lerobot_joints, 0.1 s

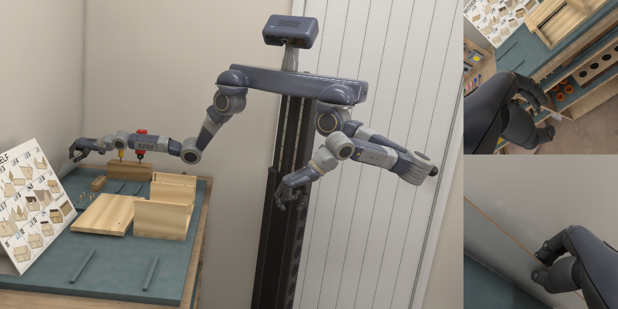R joints 93 39 -41 58 4 -20 14, 309 -830 106, 13 -55 -82, 44 -71 55, 0, tips 14 39 124, 23 52 125, 6 52 125, -10 43 56, -22 42 51. L joints 90 71 -89 125 91 -69 -28, 338 210 204, 0 1 -100, -50 87 1, 34, tips 15 -22 125, 24 -71 125, 6 -71 126, -10 -40 66, -22 -39 60. Torso joints 684. Base. Camera 1543 705 678, -83 -50 -25, -54 84 10
{"right_j1.pos": 93.3, "right_j2.pos": 39.3, "right_j3.pos": -41.5, "right_j4.pos": 57.8, "right_j5.pos": 3.6, "right_j6.pos": -20.0, "right_j7.pos": 13.7, "right_grip.pos": 0, "right_thumb_x.pos": 14.4, "right_thumb_y.pos": 38.9, "right_thumb_z.pos": 124.5, "right_index_x.pos": 23.4, "right_index_y.pos": 52.2, "right_index_z.pos": 124.7, "right_middle_x.pos": 5.5, "right_middle_y.pos": 51.8, "right_middle_z.pos": 125.0, "right_ring_x.pos": -9.9, "right_ring_y.pos": 42.9, "right_ring_z.pos": 55.9, "right_little_x.pos": -21.9, "right_little_y.pos": 41.8, "right_little_z.pos": 50.7, "left_j1.pos": 89.9, "left_j2.pos": 70.6, "left_j3.pos": -88.9, "left_j4.pos": 125.3, "left_j5.pos": 91.0, "left_j6.pos": -69.0, "left_j7.pos": -28.1, "left_grip.pos": 36, "left_thumb_x.pos": 15.2, "left_thumb_y.pos": -22.3, "left_thumb_z.pos": 124.7, "left_index_x.pos": 24.0, "left_index_y.pos": -71.4, "left_index_z.pos": 125.2, "left_middle_x.pos": 6.5, "left_middle_y.pos": -71.5, "left_middle_z.pos": 125.8, "left_ring_x.pos": -10.1, "left_ring_y.pos": -40.4, "left_ring_z.pos": 66.0, "left_little_x.pos": -21.6, "left_little_y.pos": -38.6, "left_little_z.pos": 59.5, "t1.pos": 684.4, "forward.pos": 0.0, "left.pos": 0.0, "turn_left.pos": 0.0}

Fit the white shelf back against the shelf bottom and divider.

{"right_j1.pos": 95.1, "right_j2.pos": 38.7, "right_j3.pos": -42.2, "right_j4.pos": 62.1, "right_j5.pos": 5.1, "right_j6.pos": -23.2, "right_j7.pos": 12.2, "right_grip.pos": 0, "right_thumb_x.pos": 16.3, "right_thumb_y.pos": 55.1, "right_thumb_z.pos": 118.2, "right_index_x.pos": 22.0, "right_index_y.pos": 45.4, "right_index_z.pos": 121.8, "right_middle_x.pos": 5.4, "right_middle_y.pos": 43.3, "right_middle_z.pos": 120.6, "right_ring_x.pos": -10.0, "right_ring_y.pos": 43.1, "right_ring_z.pos": 55.8, "right_little_x.pos": -21.2, "right_little_y.pos": 41.0, "right_little_z.pos": 51.4, "left_j1.pos": 89.9, "left_j2.pos": 70.6, "left_j3.pos": -89.0, "left_j4.pos": 125.3, "left_j5.pos": 91.0, "left_j6.pos": -69.0, "left_j7.pos": -28.2, "left_grip.pos": 36, "left_thumb_x.pos": 15.3, "left_thumb_y.pos": -22.4, "left_thumb_z.pos": 124.7, "left_index_x.pos": 24.0, "left_index_y.pos": -71.2, "left_index_z.pos": 125.1, "left_middle_x.pos": 6.5, "left_middle_y.pos": -71.7, "left_middle_z.pos": 125.9, "left_ring_x.pos": -10.1, "left_ring_y.pos": -40.7, "left_ring_z.pos": 65.8, "left_little_x.pos": -21.1, "left_little_y.pos": -38.7, "left_little_z.pos": 59.3, "t1.pos": 684.7, "forward.pos": 0.0, "left.pos": 0.0, "turn_left.pos": 0.0}
